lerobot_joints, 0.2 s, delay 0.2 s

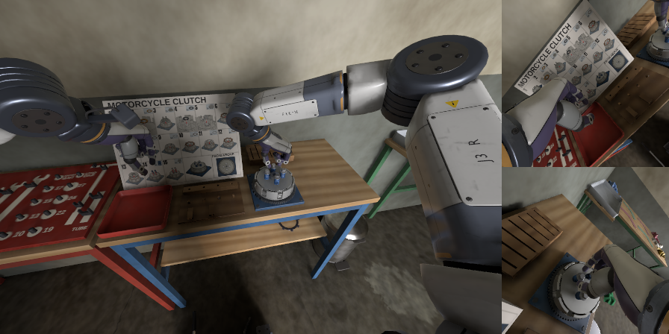R joints 117 19 -121 91 -84 101 -35, 559 -170 937, 0 0 -100, 11 -99 0, 11, tips 15 28 124, 15 66 126, 7 43 72, -10 41 64, -21 39 57. L joints 119 57 -97 121 83 -73 53, 497 177 1033, 0 0 -100, -97 26 0, 11, tips 15 -28 124, 15 -66 126, 7 -43 74, -10 -40 66, -22 -39 59. Torso joints 587. Base. Camera 133 -15 1308, 75 -13 -65, -18 -98 0
{"right_j1.pos": 117.3, "right_j2.pos": 19.3, "right_j3.pos": -120.8, "right_j4.pos": 90.9, "right_j5.pos": -84.4, "right_j6.pos": 101.4, "right_j7.pos": -34.7, "right_grip.pos": 12, "right_thumb_x.pos": 14.6, "right_thumb_y.pos": 28.4, "right_thumb_z.pos": 124.2, "right_index_x.pos": 15.1, "right_index_y.pos": 65.7, "right_index_z.pos": 125.6, "right_middle_x.pos": 6.6, "right_middle_y.pos": 43.2, "right_middle_z.pos": 71.8, "right_ring_x.pos": -10.1, "right_ring_y.pos": 40.6, "right_ring_z.pos": 64.1, "right_little_x.pos": -21.4, "right_little_y.pos": 39.2, "right_little_z.pos": 57.4, "left_j1.pos": 118.6, "left_j2.pos": 56.6, "left_j3.pos": -96.7, "left_j4.pos": 121.4, "left_j5.pos": 83.4, "left_j6.pos": -73.0, "left_j7.pos": 52.8, "left_grip.pos": 12, "left_thumb_x.pos": 15.0, "left_thumb_y.pos": -28.3, "left_thumb_z.pos": 124.2, "left_index_x.pos": 15.4, "left_index_y.pos": -65.8, "left_index_z.pos": 125.7, "left_middle_x.pos": 6.7, "left_middle_y.pos": -43.4, "left_middle_z.pos": 73.9, "left_ring_x.pos": -9.7, "left_ring_y.pos": -40.4, "left_ring_z.pos": 65.9, "left_little_x.pos": -21.6, "left_little_y.pos": -38.9, "left_little_z.pos": 59.5, "t1.pos": 587.5, "forward.pos": 0.0, "left.pos": 0.0, "turn_left.pos": 0.0}

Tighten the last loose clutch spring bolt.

{"right_j1.pos": 118.6, "right_j2.pos": 19.5, "right_j3.pos": -120.1, "right_j4.pos": 90.5, "right_j5.pos": -83.6, "right_j6.pos": 102.7, "right_j7.pos": -35.7, "right_grip.pos": 11, "right_thumb_x.pos": 14.5, "right_thumb_y.pos": 28.5, "right_thumb_z.pos": 124.3, "right_index_x.pos": 14.9, "right_index_y.pos": 64.4, "right_index_z.pos": 125.0, "right_middle_x.pos": 5.8, "right_middle_y.pos": 43.3, "right_middle_z.pos": 73.5, "right_ring_x.pos": -10.2, "right_ring_y.pos": 40.6, "right_ring_z.pos": 66.1, "right_little_x.pos": -21.5, "right_little_y.pos": 39.1, "right_little_z.pos": 59.4, "left_j1.pos": 118.6, "left_j2.pos": 56.6, "left_j3.pos": -96.7, "left_j4.pos": 121.4, "left_j5.pos": 83.4, "left_j6.pos": -73.0, "left_j7.pos": 52.8, "left_grip.pos": 12, "left_thumb_x.pos": 15.0, "left_thumb_y.pos": -28.4, "left_thumb_z.pos": 124.2, "left_index_x.pos": 15.3, "left_index_y.pos": -65.6, "left_index_z.pos": 125.7, "left_middle_x.pos": 6.6, "left_middle_y.pos": -43.5, "left_middle_z.pos": 74.0, "left_ring_x.pos": -9.7, "left_ring_y.pos": -40.4, "left_ring_z.pos": 66.0, "left_little_x.pos": -20.7, "left_little_y.pos": -38.9, "left_little_z.pos": 59.6, "t1.pos": 587.5, "forward.pos": 0.0, "left.pos": 0.0, "turn_left.pos": 0.0}
